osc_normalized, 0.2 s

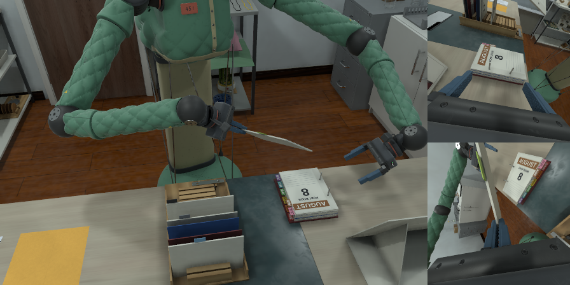R 682 -63 282, -2 80 -60, 43 -53 -73, 3. L 856 283 127, -23 -81 -54, -96 27 0, 110. Base. Camera 1575 -504 1012, -74 28 -62, 38 92 -3

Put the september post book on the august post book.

[0.010, 0.117, -0.107, 0.150, 0.077, -0.148, 0.99, 0.000, 0.000, 0.000, 0.000, 0.000, 0.000, -1.00, 0.000, 0.000, 0.000]
